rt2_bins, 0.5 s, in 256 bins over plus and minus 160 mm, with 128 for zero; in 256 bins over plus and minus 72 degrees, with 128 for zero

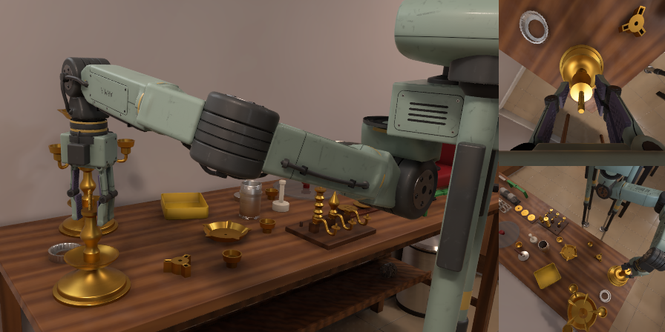R 709 250 157, 0 0 -100, -94 -35 0, 44. Base. Camera 42 813 467, 49 -84 -24, -85 -52 6

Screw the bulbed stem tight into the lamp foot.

0 128 128 128 128 128 128 214 128 128 128
